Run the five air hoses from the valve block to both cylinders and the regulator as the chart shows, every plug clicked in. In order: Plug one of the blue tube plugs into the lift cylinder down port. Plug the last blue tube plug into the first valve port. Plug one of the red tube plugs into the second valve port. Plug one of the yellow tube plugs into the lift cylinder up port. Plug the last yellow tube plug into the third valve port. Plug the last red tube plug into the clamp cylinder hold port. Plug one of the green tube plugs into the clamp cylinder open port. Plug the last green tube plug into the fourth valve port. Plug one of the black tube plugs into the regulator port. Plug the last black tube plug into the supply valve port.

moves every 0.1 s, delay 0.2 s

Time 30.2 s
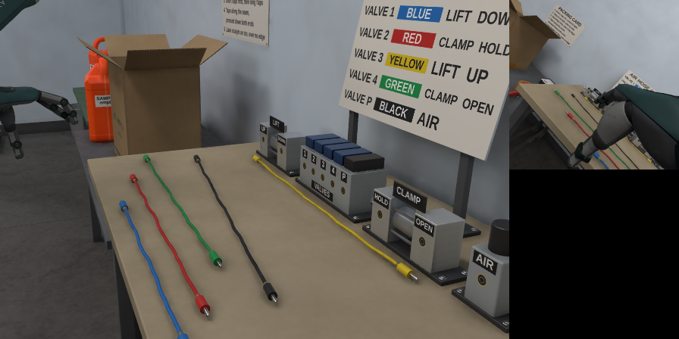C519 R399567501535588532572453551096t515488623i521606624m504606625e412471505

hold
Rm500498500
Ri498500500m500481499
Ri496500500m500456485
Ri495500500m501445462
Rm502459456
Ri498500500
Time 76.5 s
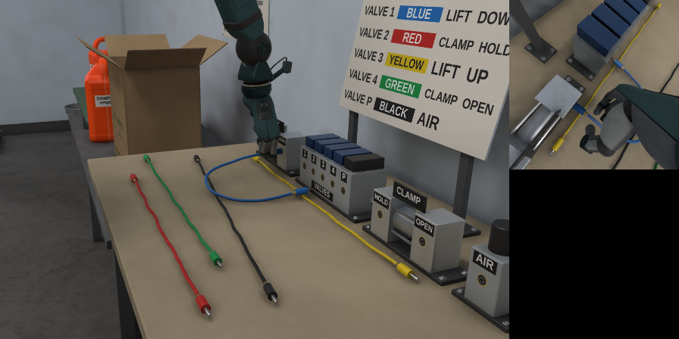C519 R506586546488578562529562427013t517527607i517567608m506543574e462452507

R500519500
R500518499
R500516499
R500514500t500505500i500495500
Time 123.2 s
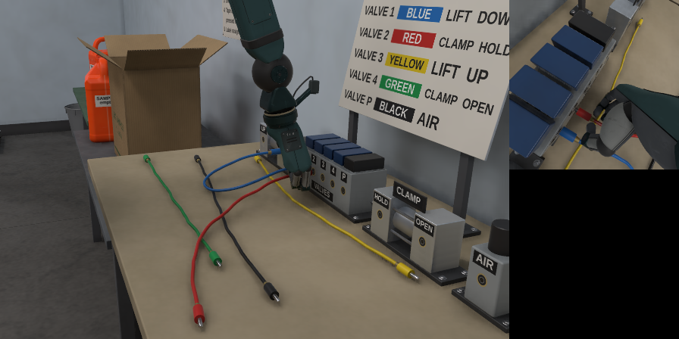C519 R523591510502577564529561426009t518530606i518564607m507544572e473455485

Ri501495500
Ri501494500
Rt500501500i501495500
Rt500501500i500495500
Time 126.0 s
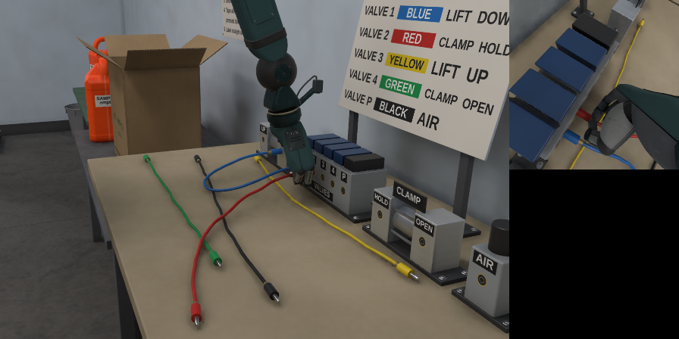C519 R524591510503577564529561426000t517537606i519553608m507545563e473455485

Rt503519488i505482487
Rt503520487i505481486
Rt503521486i505480485
R500500500500500500500
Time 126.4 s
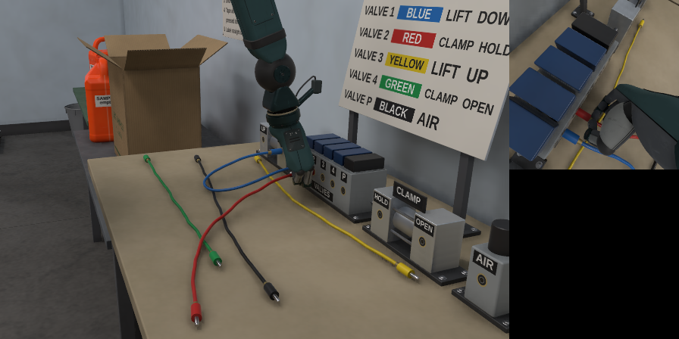C519 R524591510503577564530560426000t518537606i519553608m507545563e473455485

hold
hold
hold
hold
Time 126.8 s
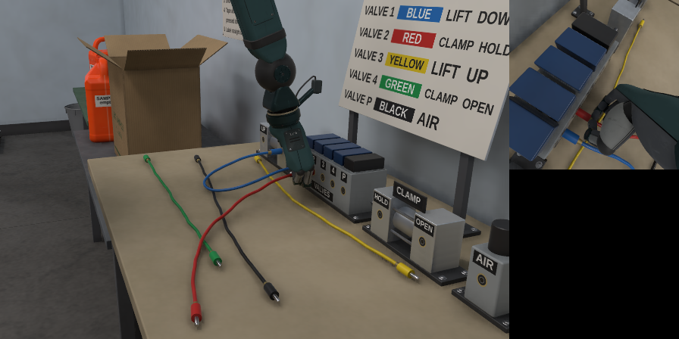C519 R524591510502577564530560426000t518537606i519553608m507545563e473455485

R498500499t503515498i502486497m500500502
R496500498t502490516i497515517m500497504
Rt498459518i495547516m500499507
R497502501t497453511i497554508m500498508
Rt498464501m499500506
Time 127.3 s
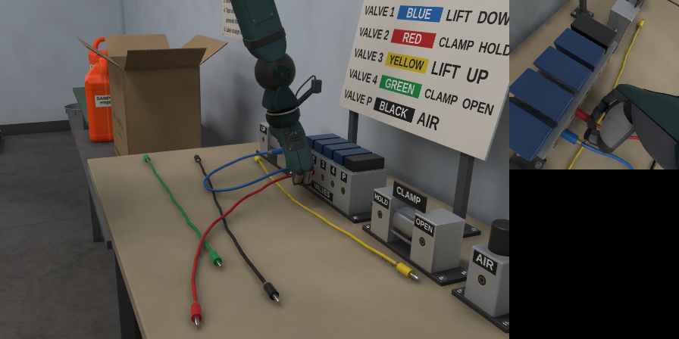C519 R523591509503577564530561426002t519534617i517559620m507543566e473455484

Rt499478495i501514497m499501505
Rt499492498i501513497
Ri501513496
Rt500501501i501515495
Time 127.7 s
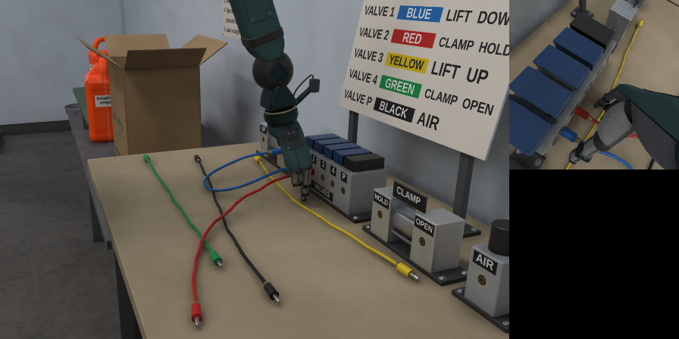C519 R523591510503577564530560426067t516488623i515597626m506543573e473454485

Ri500515494
Ri500516494
R499504501i500517493
hold
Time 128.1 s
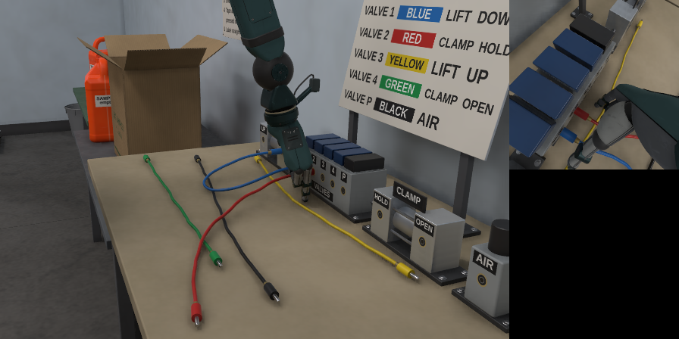C519 R523590510503577564530560426070t515488623i516600625m506544574e473454484

Ri501517493
Ri501517492
hold
Ri500518492
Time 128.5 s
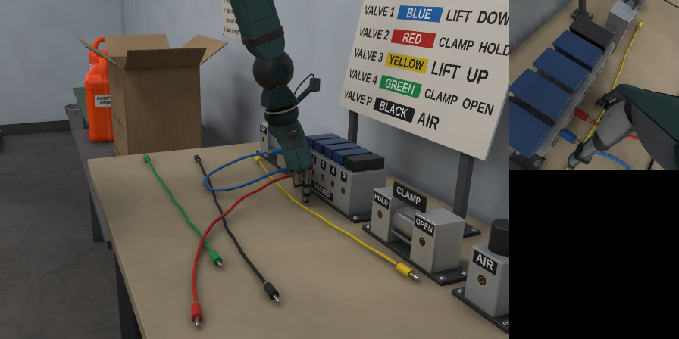C519 R523590509503577564530560426070t515488623i516602625m506544574e473454484

Ri500516492
hold
Ri500517492
hold
Ri499515492
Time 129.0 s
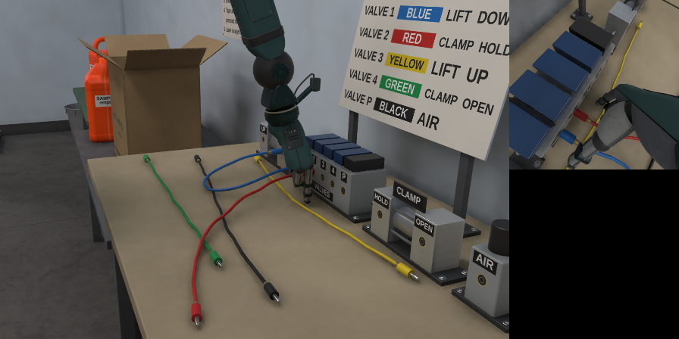C519 R523590509503577564530560426072t515488623i516606624m506544574e473454484

hold
hold
hold
hold
